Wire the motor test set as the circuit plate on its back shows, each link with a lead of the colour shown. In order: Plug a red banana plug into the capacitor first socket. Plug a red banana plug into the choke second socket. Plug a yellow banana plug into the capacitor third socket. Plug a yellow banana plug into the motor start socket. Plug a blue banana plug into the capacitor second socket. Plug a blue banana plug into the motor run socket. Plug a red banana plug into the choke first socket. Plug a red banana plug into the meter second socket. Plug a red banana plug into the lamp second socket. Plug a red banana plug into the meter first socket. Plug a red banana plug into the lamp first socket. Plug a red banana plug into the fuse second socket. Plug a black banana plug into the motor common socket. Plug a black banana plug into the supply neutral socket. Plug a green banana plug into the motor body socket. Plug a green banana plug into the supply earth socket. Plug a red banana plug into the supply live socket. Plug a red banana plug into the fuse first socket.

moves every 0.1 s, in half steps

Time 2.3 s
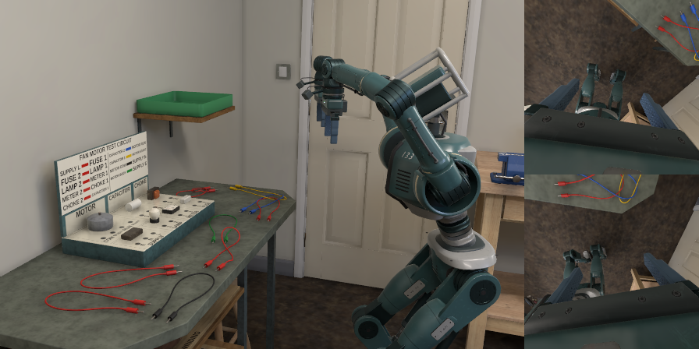C515 R553592764499600500495500600110e616561799 L552589679501600500496500600110e584547613

hold
R500496500 L500496500
R500484500e500484500 L500484500e500484500
R500470500e500468500 L500470500e500468500
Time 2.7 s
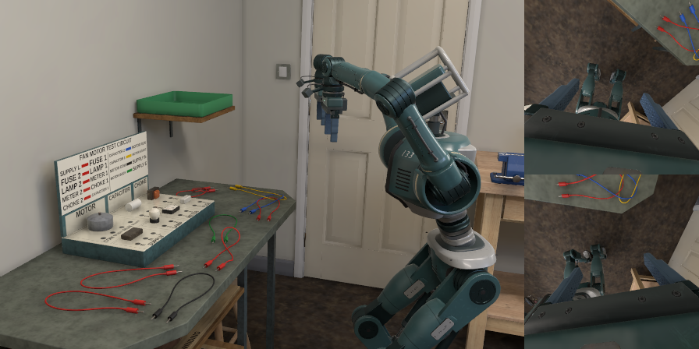C515 R553589764499600500495500600110e616560798 L552587679501600500496500600110e584546613

R500456500e500456500 L500456500e500458500
R500448500e499452496 L500448500e500456502
R500448500e499452496 L500448500e500456502
R500454500e500456498 L500454500e500456500
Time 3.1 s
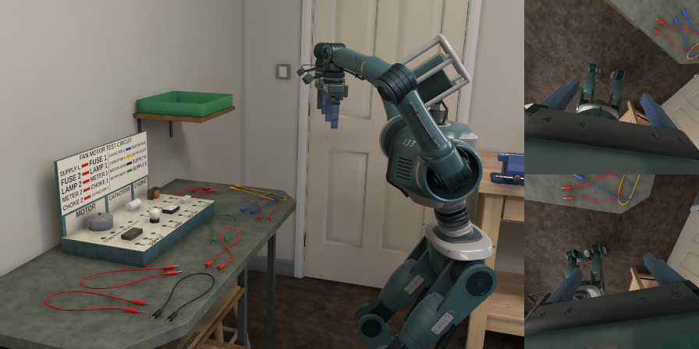C515 R553579764499600500495500600110e616550798 L552576679501600500496500600110e585537613

R500460500e500458500 L500460500e500458500
R500460500e500460502 L500460500e500458500
R500458500e500458500 L500458500e500458500
R500458500e500458500 L500458500e500458500
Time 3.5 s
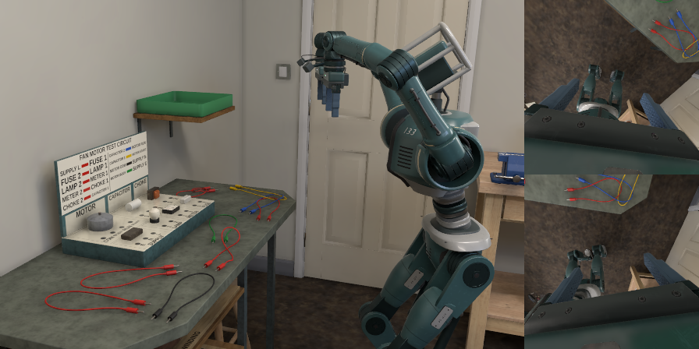C515 R553570764499600500495500600110e616542798 L552568679501600500496500600110e585528613

R500458500e500458500 L500458500e500458500
R500460500e500460502 L500460500e500458500
R500466500e501462504 L500466500e500458498
R500480500e501472506 L500480500e497468497
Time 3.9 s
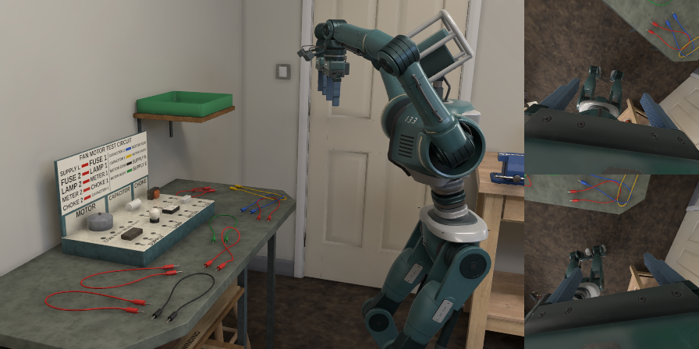C515 R553562764499600500495500600110e616533798 L552560679501600500496500600110e585519613

hold
hold
hold
hold
hold
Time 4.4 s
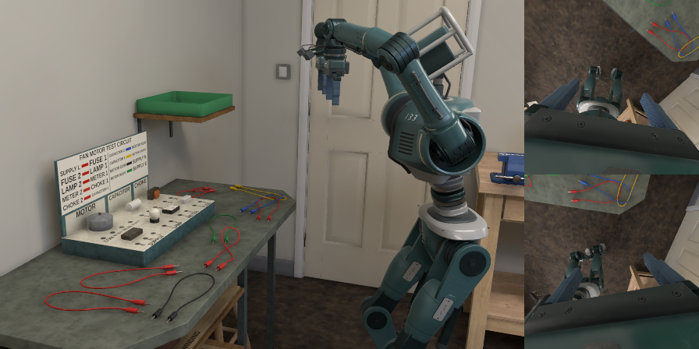C515 R553562764499600500495500600110e616532799 L552560679501600500496500600110e584518613

hold
Re508488492
Re515478484
R500498500498502500460e519478484 L500500502502498500460
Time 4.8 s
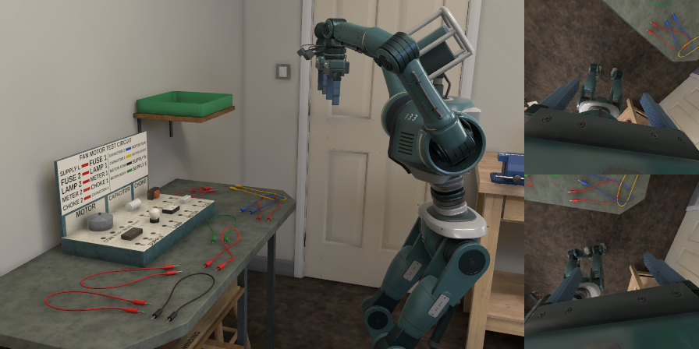C515 R553562764499600500495500600110e617529797 L552560679501600500496500600108e584517613

R498502498492508502460e514494497 L498502517509494502460
R495508495482516504460 L495502534517486502460
R490512494475524506460 L494502555527478502460
R486512491467532507461 L493500569535470500464
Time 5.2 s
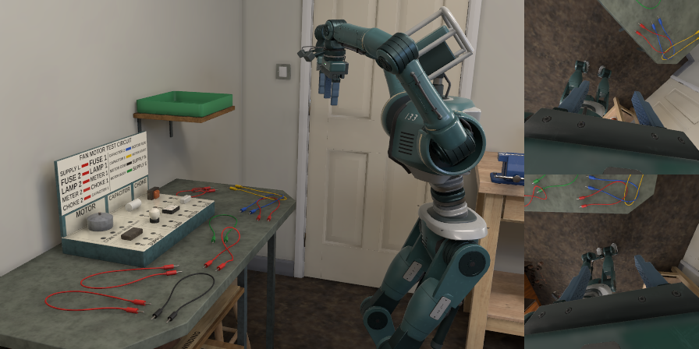C515 R552564763495599486509514599075e620531799 L551560688499599515484485598072e584518613

R480512486454542506500 L493494588549462497500e499502496
R473510481444550504500 L493486600558454493500
R469504478436554500500 L494476602561450487500
R468498476436552496500e503580540 L494468593559452481500
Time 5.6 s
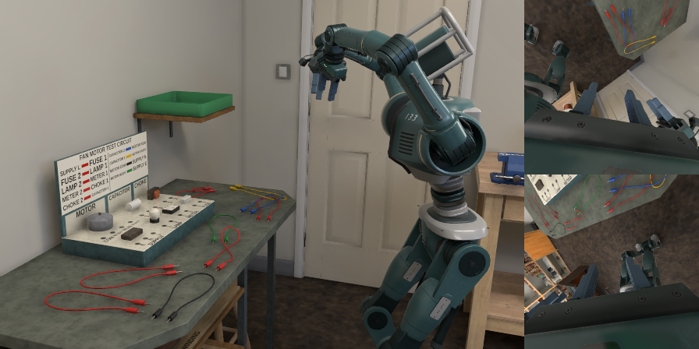C515 R546565759482585451541552575050e622543807 L550557708494586550452453574050e583519612

R466492477437548493500e500580535 L493462581558456475500
R464486477438544489500e498578529 L491454572559456471500
R460480478435544484500e495576524 L489450562558458465500
R459478480432542480500e490578519 L486446550557460461500
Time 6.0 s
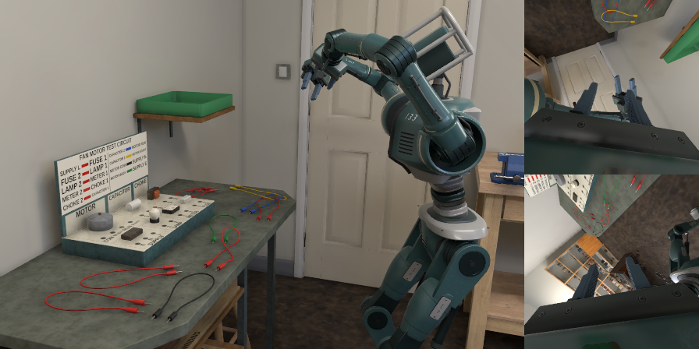C515 R538562754468558425564571528050e622560813 L548547722491561579422446533050e582520610

R457474483431540476500e487582515 L482444541556462457500
R458472487432534472500 L481444533554464455500
R457472489432530470500 L476446522553466453500
R456474493433528468500 L472448512551468454500
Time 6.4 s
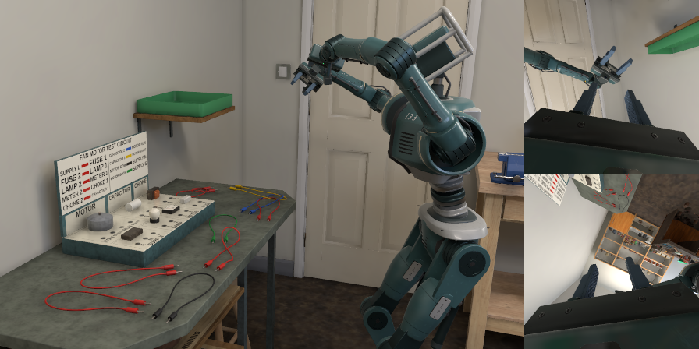C515 R530556752457524413579557477050e618576815 L543536728483532593404471493050e581521608

R454476496433526464500 L467450501551470452500
R454476498432522462500e485550495 L464452494550472450500
R452478498432518460500e489532496 L460456486552472448500
R451482499431516456500e489518496 L454460477552474448500
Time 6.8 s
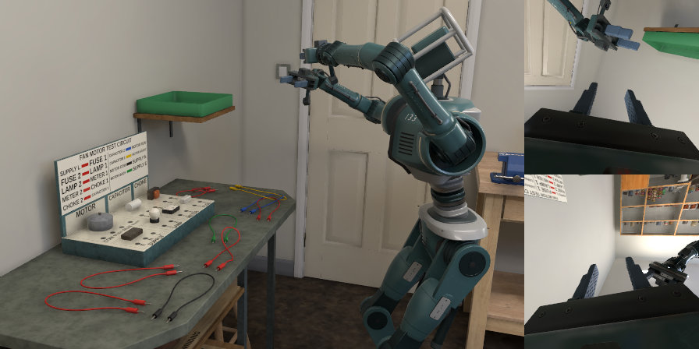C515 R520551751447495416583514446050e614587815 L535526727470505595406515469050e580523605

R451488499433514455500 L450468468551474446500
R451494499435512455500 L444476461551474446500
R451498499437508455500 L445486455550476446500
R451504499436506453500 L444494449550478446500
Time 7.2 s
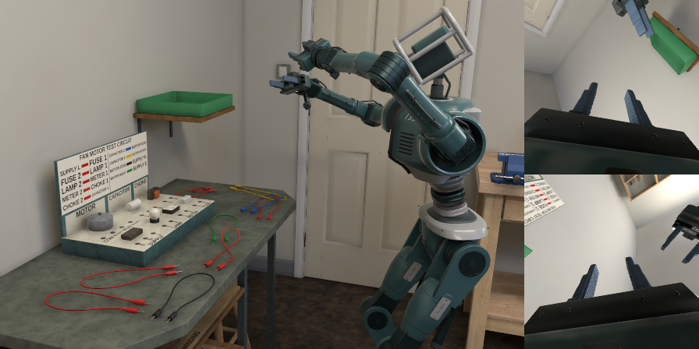C515 R510550751436477427575460447050e611591814 L524522718451488586428562468050e576529601

R450512495438504450500 L440502442550476446500
R451518490437504448500 L439512438550476448500
R452524486437502446500 L440522431550476448500
R453530482439502446500 L441532427550476448500
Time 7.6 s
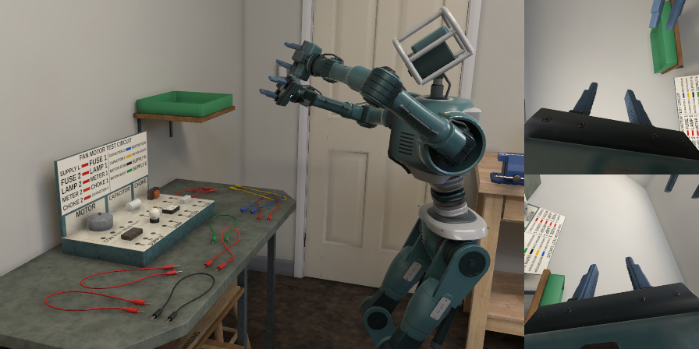C515 R499554749425472440550417476050e606592812 L511525705431482570463592487050e571538595

R456536479441502445500 L444544422550474446500
R460544476443502445500 L445556420548472446500
R464554469444502443500 L449570417550470446500
R468560464446502440500 L454580414550470446500
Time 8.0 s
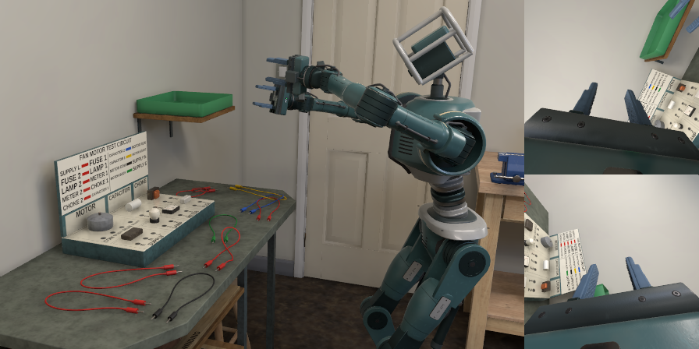C515 R491563743415482451512402515050e600587811 L500539687413492549502598519050e567549589

R472566459448502440500e464490487 L462590412548468446500
R479572453447504438500 L470600412546468447500
R489580449449506436500 L479612413543466445500e504542471
R497580449455510434500 L489616414541466446500e508538470
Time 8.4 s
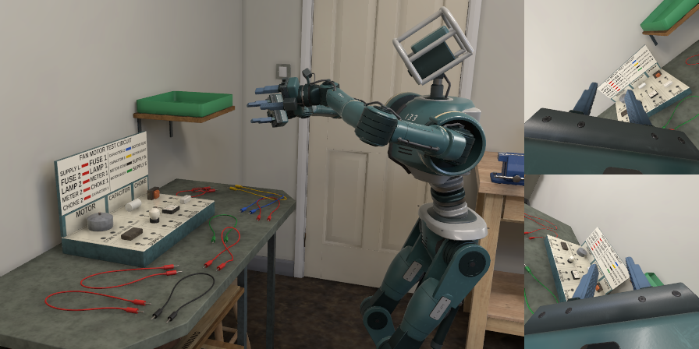C515 R487579733410505457471419551050e592587808 L494560669405517528529580552050e567559583

R507584449459512433500 L503620420540464448500e510540469
R517588449461514433500 L514624423538464449500e510540473
R528596451464520430500 L525626427535464447500
R541598452468524429500 L534624431532464448500
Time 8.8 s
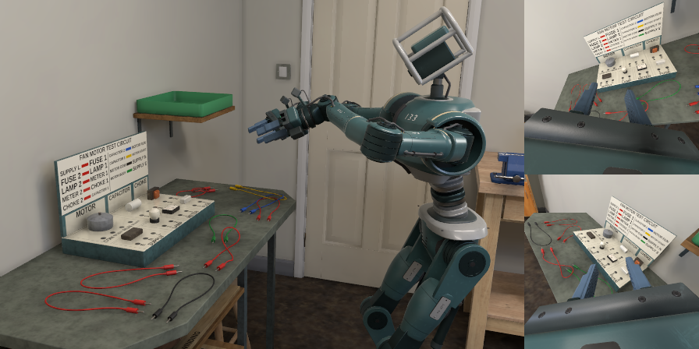C515 R491598723416537462448458574050e584589803 L498586653412547512537549579050e569568576

R556598459474530428500 L548624438530464448500
R568598466480534429500 L557624442530464448500e522536471
R580592480489538431500e465502471 L570622448529464446500
R588586491496542433500 L578618452527464447500
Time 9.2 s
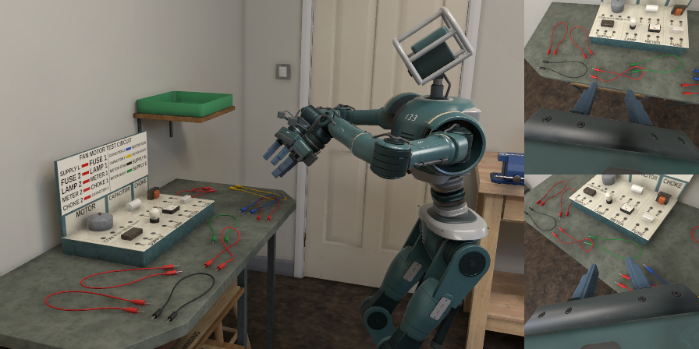C515 R506618717435572474457494590050e577591798 L511612641434575504526518595050e574576570

R584566502502540444500 L574598463520470453500
R574552508506534454500 L566574473516476462500
R558536514509528465500 L554552484512482471500
R546524512507520476500 L541540489509486477500
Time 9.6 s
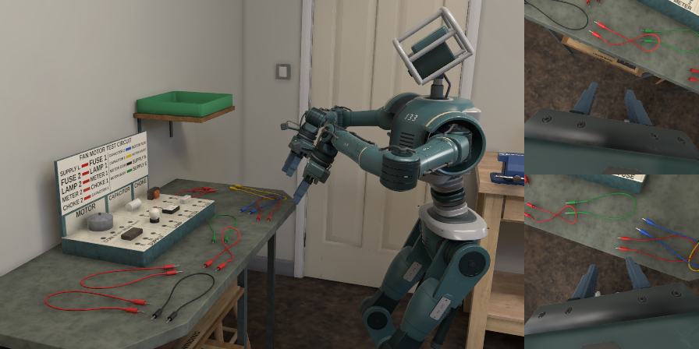C515 R521628718456589490479501598050e572592793 L524627636455589504512502599050e579582565

R525512509506512489500 L523522495505492487500
R507504503
R500500500 L500500500
hold
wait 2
